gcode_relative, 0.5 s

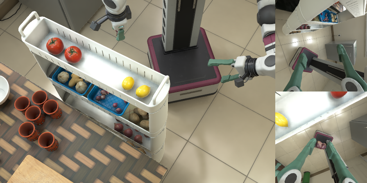R 299 -374 1047, -12 -4 -99, -98 -12 13, 31. L 465 -38 912, -40 -67 -62, -38 -50 78, 90. Camera 986 -390 1985, -42 3 -90, 20 98 -5

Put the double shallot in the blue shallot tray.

T1 G91 G1 X16.1 Y38.2 Z-55.3 A5.7 B-4.8 C18.3 S0.0
